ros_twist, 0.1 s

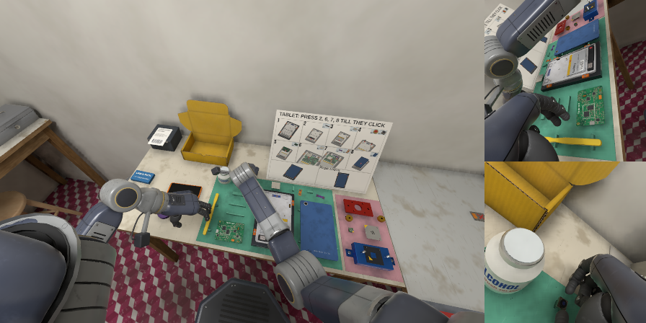R 545 85 10, -1 0 -100, 100 -1 -1, 12, tips 18 28 107, 18 66 108, 6 43 74, -10 40 66, -21 39 59. L 300 209 122, 0 -1 -100, -50 87 0, 71, tips 15 -4 124, 24 -89 126, 6 -90 125, -10 -40 66, -22 -39 59. Base. Camera 107 15 697, 62 11 -78, 18 -98 0

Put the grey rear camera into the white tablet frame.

right_twist: {linear: {x: 0.000, y: 0.000, z: 0.000}, angular: {x: 0.00, y: 0.00, z: 0.00}}
right_gripper: {position: 0.011}
right_thumb: {thumb_x: 0.000, thumb_y: 0.026, thumb_z: -0.001}
right_index: {index_x: 0.000, index_y: -0.025, index_z: 0.000}
right_middle: {middle_x: 0.000, middle_y: 0.000, middle_z: 0.000}
right_ring: {ring_x: 0.000, ring_y: 0.000, ring_z: 0.000}
right_little: {little_x: 0.000, little_y: 0.000, little_z: 0.000}
left_twist: {linear: {x: 0.000, y: 0.000, z: 0.000}, angular: {x: 0.00, y: 0.00, z: 0.00}}
left_gripper: {position: 0.071}
left_thumb: {thumb_x: 0.000, thumb_y: 0.000, thumb_z: 0.000}
left_index: {index_x: 0.000, index_y: 0.000, index_z: 0.000}
left_middle: {middle_x: 0.000, middle_y: 0.000, middle_z: 0.000}
left_ring: {ring_x: 0.000, ring_y: 0.000, ring_z: 0.000}
left_little: {little_x: 0.000, little_y: 0.000, little_z: 0.000}
cmd_vel: {linear: {x: 0.000, y: 0.000}, angular: {z: 0.00}}
